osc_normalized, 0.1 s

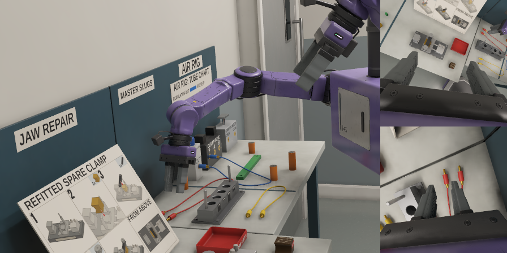R 652 -60 88, 24 25 -94, 72 -69 0, 30. L 430 418 454, 56 -25 -79, -31 -95 9, 94. Base. Camera 850 1542 653, -16 -96 -23, -98 18 -8

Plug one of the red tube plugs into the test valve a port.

[0.014, 0.008, -0.092, -0.018, 0.005, 0.000, 0.35, 0.000, 0.000, 0.000, 0.000, 0.000, 0.000, -1.00, 0.000, 0.000, 0.000]
